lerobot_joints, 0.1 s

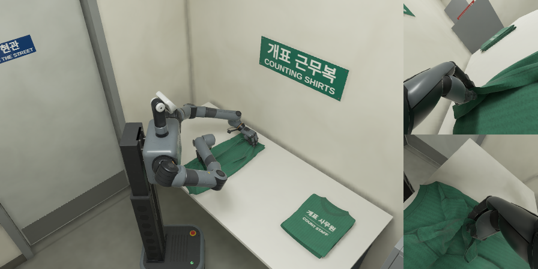R joints 64 -2 -87 96 66 -69 -14, 244 238 93, 15 -25 -96, -54 79 -29, 0, tips 19 44 120, 25 61 125, 6 60 124, -13 54 121. L joints 16 62 -23 65 134 -43 -84, 593 438 55, 35 -26 -90, -72 55 -43, 0, tips 16 -37 124, 24 -53 125, 6 -52 126, -13 -48 121. Torso joints 732. Base. Camera 310 -1299 1668, -3 75 -65, 100 1 -4
{"right_j1.pos": 64.3, "right_j2.pos": -2.1, "right_j3.pos": -86.5, "right_j4.pos": 96.1, "right_j5.pos": 65.9, "right_j6.pos": -68.6, "right_j7.pos": -13.7, "right_grip.pos": 0, "right_thumb_x.pos": 18.5, "right_thumb_y.pos": 44.5, "right_thumb_z.pos": 120.4, "right_index_x.pos": 24.7, "right_index_y.pos": 60.8, "right_index_z.pos": 124.8, "right_middle_x.pos": 5.6, "right_middle_y.pos": 60.0, "right_middle_z.pos": 124.4, "right_ring_x.pos": -13.2, "right_ring_y.pos": 54.4, "right_ring_z.pos": 121.0, "left_j1.pos": 16.1, "left_j2.pos": 61.5, "left_j3.pos": -23.0, "left_j4.pos": 65.0, "left_j5.pos": 134.1, "left_j6.pos": -42.9, "left_j7.pos": -84.2, "left_grip.pos": 0, "left_thumb_x.pos": 16.1, "left_thumb_y.pos": -37.2, "left_thumb_z.pos": 124.4, "left_index_x.pos": 24.0, "left_index_y.pos": -52.7, "left_index_z.pos": 125.5, "left_middle_x.pos": 5.6, "left_middle_y.pos": -52.3, "left_middle_z.pos": 126.4, "left_ring_x.pos": -12.7, "left_ring_y.pos": -48.1, "left_ring_z.pos": 121.4, "t1.pos": 731.8, "forward.pos": 0.0, "left.pos": 0.0, "turn_left.pos": 0.0}

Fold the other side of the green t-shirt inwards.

{"right_j1.pos": 68.1, "right_j2.pos": -5.1, "right_j3.pos": -91.5, "right_j4.pos": 91.8, "right_j5.pos": 67.9, "right_j6.pos": -63.6, "right_j7.pos": -11.9, "right_grip.pos": 0, "right_thumb_x.pos": 20.6, "right_thumb_y.pos": 63.6, "right_thumb_z.pos": 111.2, "right_index_x.pos": 23.8, "right_index_y.pos": 43.0, "right_index_z.pos": 117.8, "right_middle_x.pos": 5.6, "right_middle_y.pos": 51.3, "right_middle_z.pos": 120.5, "right_ring_x.pos": -13.3, "right_ring_y.pos": 54.3, "right_ring_z.pos": 121.0, "left_j1.pos": 15.6, "left_j2.pos": 58.2, "left_j3.pos": -20.1, "left_j4.pos": 60.4, "left_j5.pos": 135.7, "left_j6.pos": -46.2, "left_j7.pos": -89.3, "left_grip.pos": 0, "left_thumb_x.pos": 21.1, "left_thumb_y.pos": -71.4, "left_thumb_z.pos": 108.6, "left_index_x.pos": 22.8, "left_index_y.pos": -33.5, "left_index_z.pos": 116.3, "left_middle_x.pos": 5.6, "left_middle_y.pos": -39.1, "left_middle_z.pos": 118.8, "left_ring_x.pos": -12.2, "left_ring_y.pos": -48.0, "left_ring_z.pos": 121.3, "t1.pos": 732.6, "forward.pos": 0.0, "left.pos": 0.0, "turn_left.pos": 0.0}
